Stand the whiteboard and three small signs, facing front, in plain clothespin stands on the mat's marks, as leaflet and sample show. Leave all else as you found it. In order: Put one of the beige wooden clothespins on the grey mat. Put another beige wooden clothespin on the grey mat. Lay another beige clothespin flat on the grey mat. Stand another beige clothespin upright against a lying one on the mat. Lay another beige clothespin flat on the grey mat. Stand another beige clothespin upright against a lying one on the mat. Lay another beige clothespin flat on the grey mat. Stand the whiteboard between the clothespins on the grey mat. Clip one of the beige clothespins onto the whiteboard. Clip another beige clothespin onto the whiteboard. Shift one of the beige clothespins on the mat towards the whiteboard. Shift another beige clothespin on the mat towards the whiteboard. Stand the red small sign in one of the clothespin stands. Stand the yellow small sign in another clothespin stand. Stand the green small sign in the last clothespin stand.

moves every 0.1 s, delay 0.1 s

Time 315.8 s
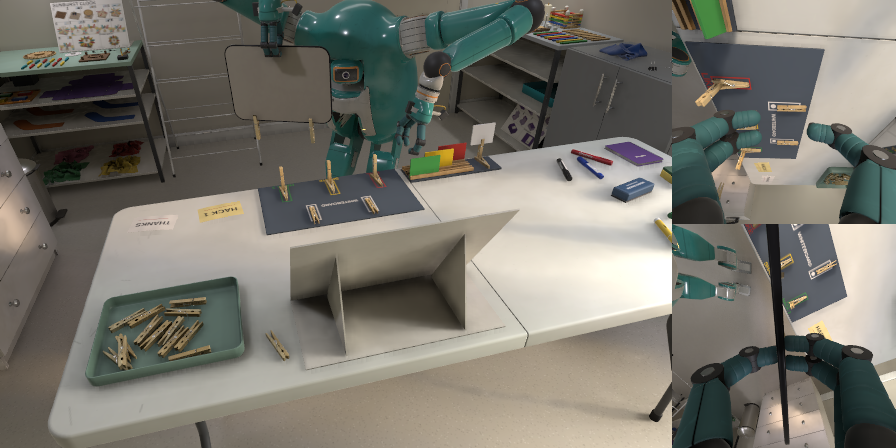C535 R462576559501600501486501401001t500489629i512507630m488507631e417537615 L547637539470595492523499403045t500531629i512469630m488470631e627557575

R532506475499486499500 L502509504
R533506475499485499500 L502509504
R532505475499485499500 L502508503
R532506475500486499500 L502508503
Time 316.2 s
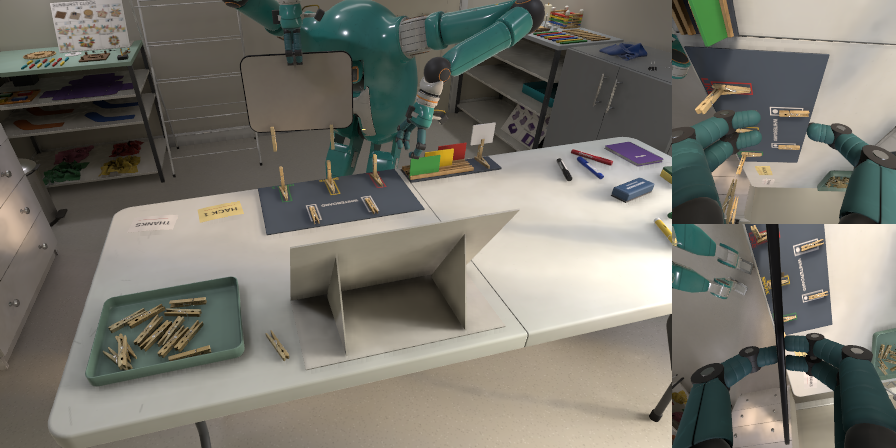C535 R474579549502600501506501400001t500489629i512507630m488507631e428539608 L547640540470595492523499403045t500531629i512469630m488470631e628557575

R532506475500487499500 L502509503
R532508475499491500500 L502509503
R531511476499495500500 L501509503501500500500
R526519480 L501509503
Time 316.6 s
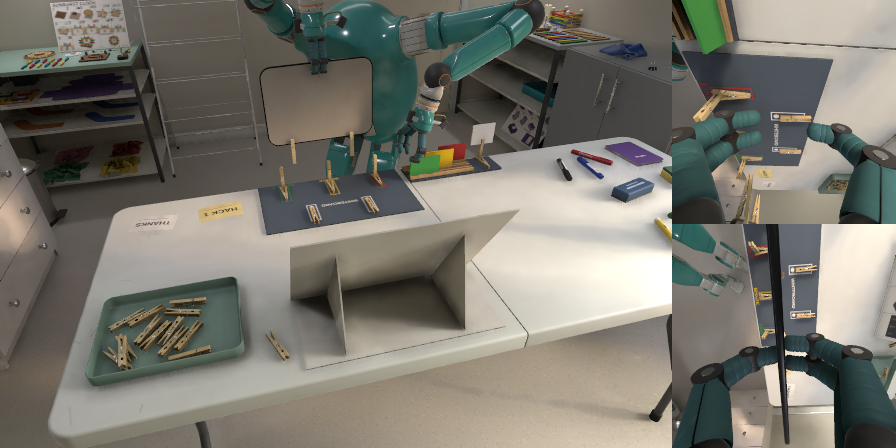C535 R488582538503600501522501402001t500489629i512507630m488507631e446543600 L548644541470595492523500403045t500531629i512469630m488470631e628558575

R521528484 L501509502
R512535489 L501509502
R505538495 L500510502
R500535498 L500509501
